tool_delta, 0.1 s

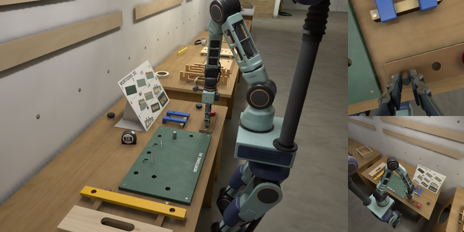R 194 719 1310, 0 100 0, 28 0 96, 18. Base. Camera 1615, 1 47 88, 100 -2 0

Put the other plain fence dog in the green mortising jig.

R500500496500500500482 B500500500
